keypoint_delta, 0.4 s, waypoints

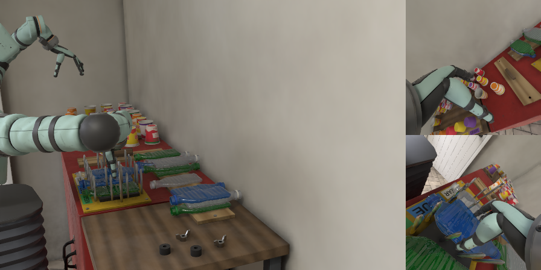R -304 450 1307, 0 100 0, -37 0 93, 47, tips 13 -1 105, 12 80 106, 5 38 52. L -515 166 1628, 0 100 0, -84 0 -54, 81, tips 13 10 103, 18 -89 104, 3 -90 105. Base. Camera 506, 0 25 97, 100 2 0

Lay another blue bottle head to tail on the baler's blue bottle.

R499510500495499513507499486t500507501i500494501m500500501 L500500500 B500500500
